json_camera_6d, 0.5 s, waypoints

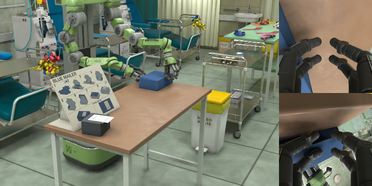R 25 -123 2715, 88 39 27, 2 -61 79, 20, tips 19 -18 146, 18 18 146, -18 18 147, -18 -13 145. L 240 -109 2572, 21 98 -3, 74 -18 -65, 14, tips 18 15 146, 18 -15 147, -18 -15 146, -18 15 147. Base. Camera 794, 0 -95 -32
{"right": {"position": [0.025, -0.123, 2.715], "rotation": [-0.477, 0.691, 0.543, 0.025, -0.607, 0.794], "gripper": 0.020, "thumb": [0.019, -0.018, 0.146], "index": [0.018, 0.018, 0.146], "middle": [-0.018, 0.018, 0.147], "ring": [-0.018, -0.013, 0.145]}, "left": {"position": [0.240, -0.109, 2.572], "rotation": [0.643, -0.111, 0.757, 0.737, -0.178, -0.652], "gripper": 0.014, "thumb": [0.018, 0.015, 0.146], "index": [0.018, -0.015, 0.147], "middle": [-0.018, -0.015, 0.146], "ring": [-0.018, 0.015, 0.147]}, "base": [0.000, 0.000, 0.000]}

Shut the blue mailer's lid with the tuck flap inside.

{"right": {"position": [0.027, -0.118, 2.715], "rotation": [-0.476, 0.692, 0.543, 0.024, -0.607, 0.795], "gripper": 0.020, "thumb": [0.019, -0.018, 0.146], "index": [0.018, 0.018, 0.146], "middle": [-0.018, 0.018, 0.147], "ring": [-0.018, -0.025, 0.149]}, "left": {"position": [0.240, -0.109, 2.571], "rotation": [0.643, -0.110, 0.758, 0.737, -0.178, -0.652], "gripper": 0.013, "thumb": [0.018, 0.014, 0.146], "index": [0.018, -0.015, 0.147], "middle": [-0.018, -0.015, 0.146], "ring": [-0.018, 0.015, 0.147]}, "base": [0.001, 0.000, 0.000]}
